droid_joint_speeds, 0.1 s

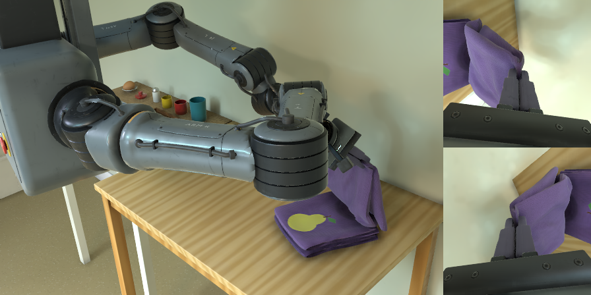R joints 106 67 -111 121 -50 -39 52, 578 -328 220, 77 -7 -63, -62 15 -77, 7. L joints 100 -14 -106 70 -52 -30 65, 603 -224 213, 72 -29 -63, 62 -15 77, 6. Torso joints 522. Base. Camera -162 -980 777, 45 76 -47, 85 -53 -5

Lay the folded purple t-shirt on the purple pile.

[-0.02, 0.08, 0.01, 0.18, -0.07, -0.09, 0.08, 0.96, 0.00, 0.05, 0.06, 0.19, -0.14, -0.07, 0.12, 0.95, 0.000, 0.000, 0.000, 0.00]
